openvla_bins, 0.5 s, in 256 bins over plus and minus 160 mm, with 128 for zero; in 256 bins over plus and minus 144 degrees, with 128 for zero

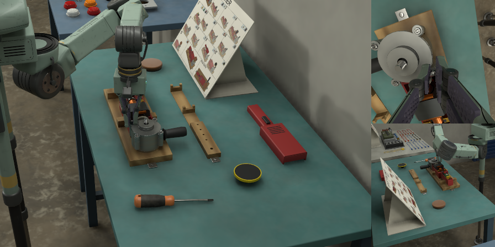R -153 -14 1599, -3 83 55, -100 -4 1, 8. Base. Camera 974, 3 -83 -55

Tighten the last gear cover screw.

124 127 130 126 172 157 0 128 128 128
